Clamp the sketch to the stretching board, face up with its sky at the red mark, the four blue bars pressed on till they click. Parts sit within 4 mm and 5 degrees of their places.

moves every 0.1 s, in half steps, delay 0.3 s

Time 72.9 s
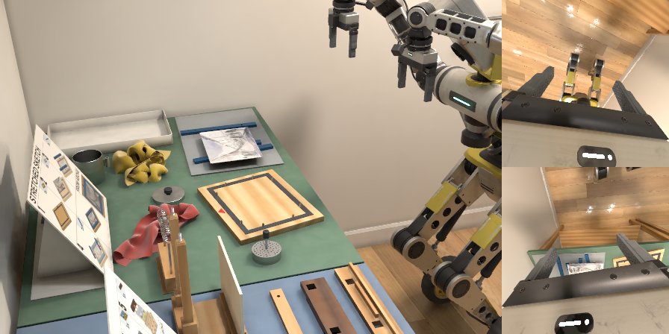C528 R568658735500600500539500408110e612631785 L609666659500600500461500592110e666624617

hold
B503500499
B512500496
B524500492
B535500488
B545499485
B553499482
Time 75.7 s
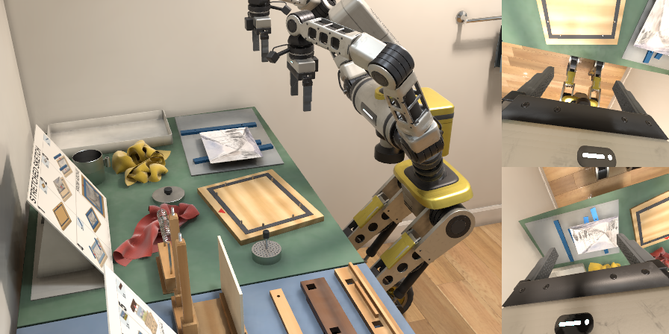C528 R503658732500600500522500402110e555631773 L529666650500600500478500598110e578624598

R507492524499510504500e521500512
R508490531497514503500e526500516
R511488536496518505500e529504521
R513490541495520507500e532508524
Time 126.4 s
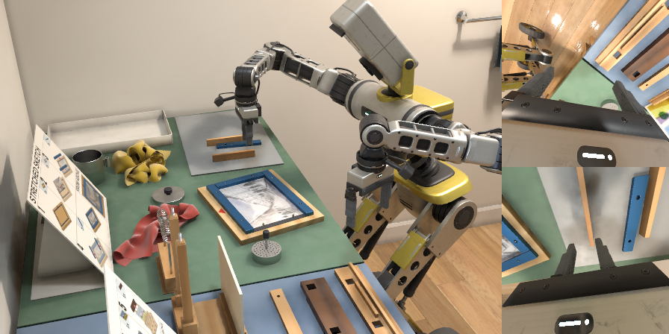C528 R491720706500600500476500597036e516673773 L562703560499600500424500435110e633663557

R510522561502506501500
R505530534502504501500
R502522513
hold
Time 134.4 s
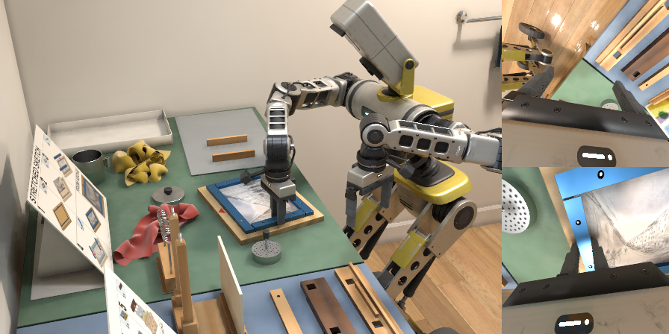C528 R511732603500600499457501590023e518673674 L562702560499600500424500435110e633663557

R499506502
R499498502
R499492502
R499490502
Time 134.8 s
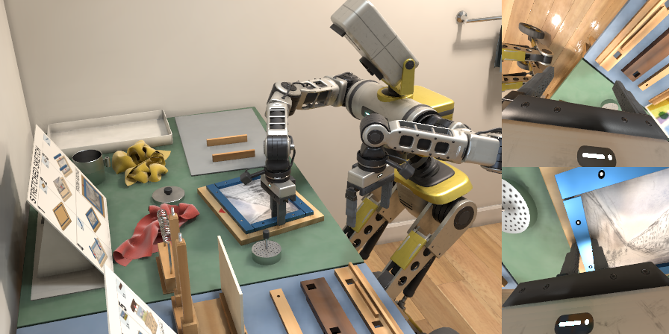C528 R511732602500600499457501590023e518673674 L562703560499600500424500435110e633663557

hold
hold
hold
R499498502
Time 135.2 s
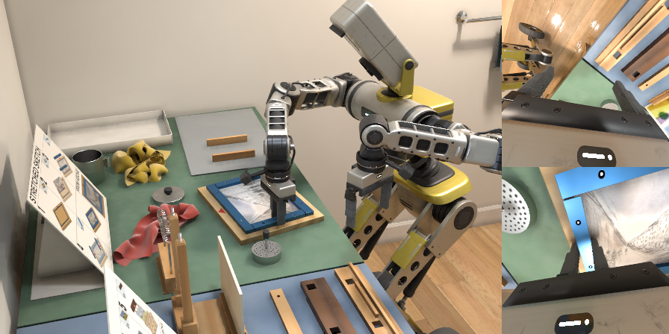C528 R511732602500600499457501590023e518673675 L562703560499600500424500435110e633663557

R499502502503500499513
R499502502
hold
R503502499500500500500
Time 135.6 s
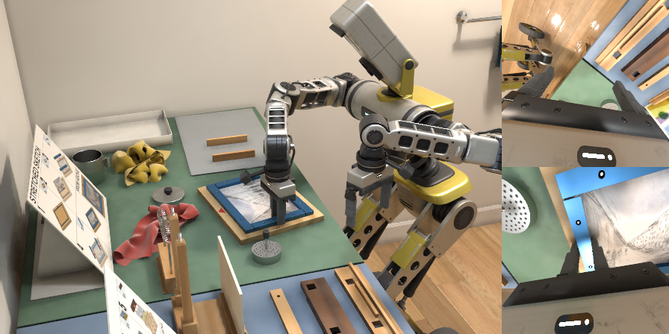C528 R511732602500600500457501590023e518673675 L562703560499600500424500435110e633663557

R503498499500500500504
R500480500
R499458504500500500522
R496442518
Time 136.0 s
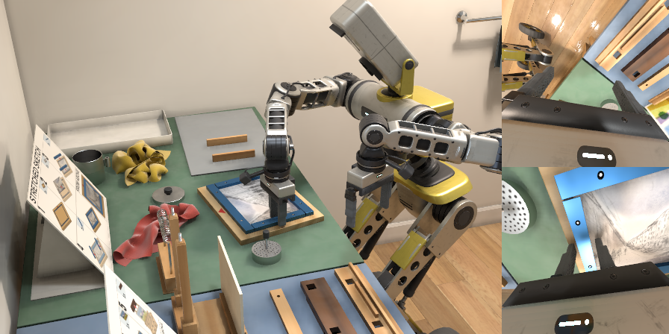C528 R511731603500600500457500590040e519673674 L562703560499600500424500435110e633663557

R491438537500500500507
R486452565
R480470586500500500506
R476478598
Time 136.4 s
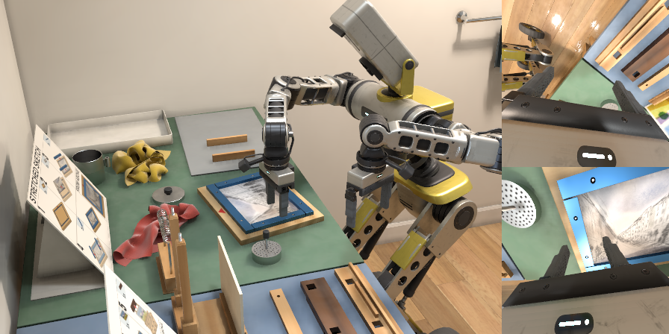C528 R510722605500600500457500590069e518669676 L562703560499600500424500435110e633663557

R475480600503500499506e466474596
R476480598
R478482598501500498507
R477482600
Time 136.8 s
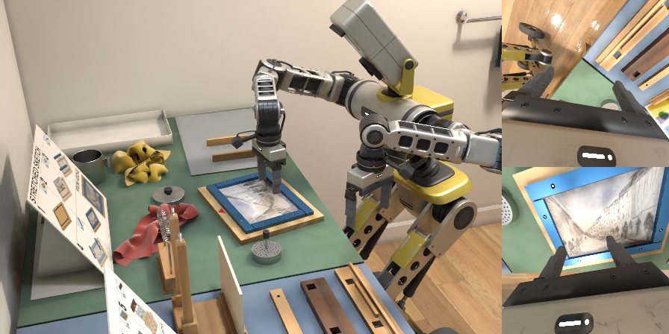C528 R505715624500600499457501590081e509661694 L562703560499600500424500435110e633663557

R475480600502500501506
R476480598502500501500
R478480598501500498507
R478480598
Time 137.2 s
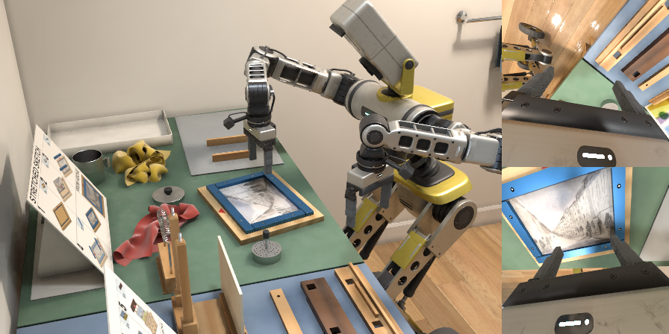C528 R499710645500600499458501591094e503658715 L562703560499600500424500435110e633663557

R476480598502500501505e516502586
R477480594502500501500e520502577
R480482586503500499504
R484486571
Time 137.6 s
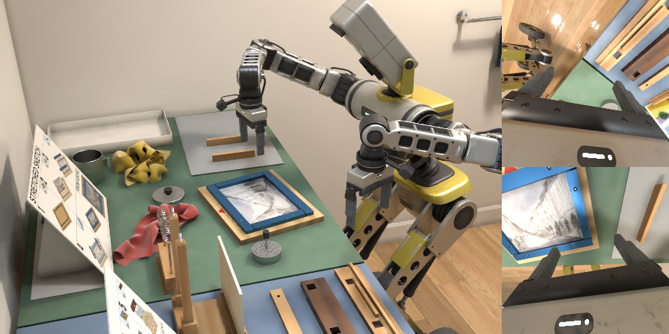C528 R494706667500600499458501591106e503658736 L562703560499600500424500435110e633663557

R488490551500500500500
R493494527
hold
hold
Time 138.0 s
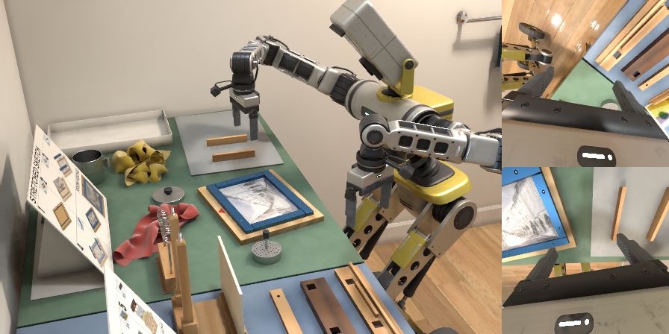C528 R489702684500600500458500591110e507660751 L562703560499600500424500435110e633663557

hold
hold
hold
hold
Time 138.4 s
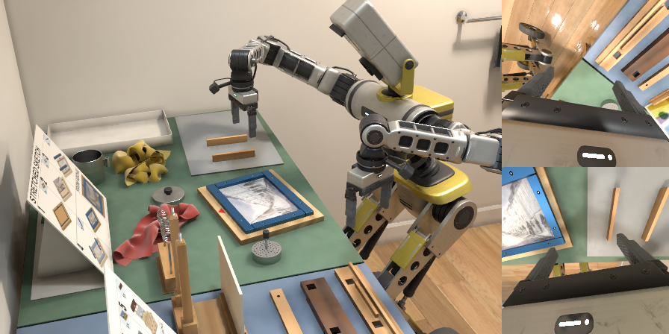C528 R489702686500600500458500591110e508661754 L562703560499600500424500435110e633663557

hold
hold
hold
hold
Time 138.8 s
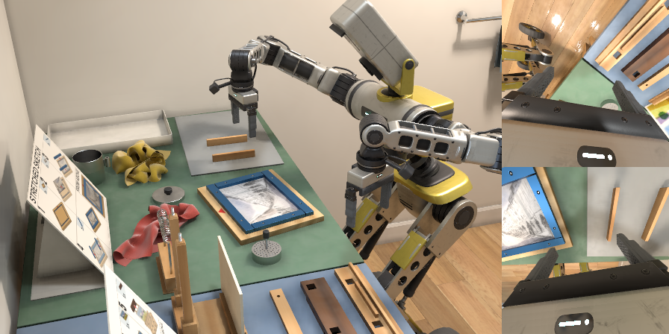C528 R489702686500600500458500591110e508661754 L562703560499600500424500435110e633663557

hold
hold
hold
hold
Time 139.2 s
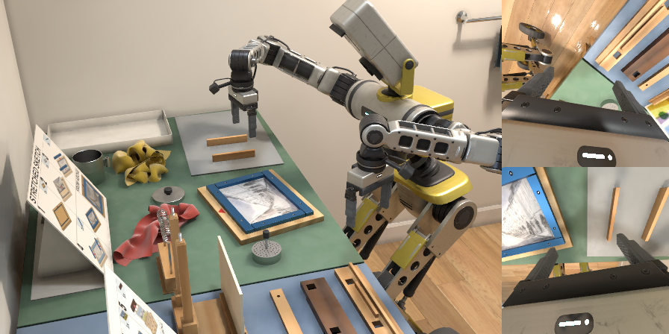C528 R489702686500600500458500591110e508661754 L562703560499600500424500435110e633663557

done
